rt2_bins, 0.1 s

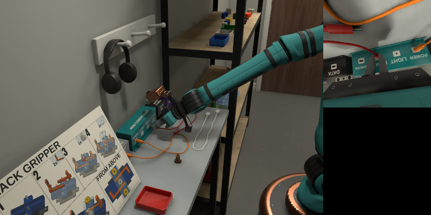R 742 245 43, 76 12 -63, -15 99 1, 10. Camera 157 1160 682, 46 -76 -45, -86 -50 -3

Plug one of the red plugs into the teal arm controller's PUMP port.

0 130 129 128 128 128 128 254
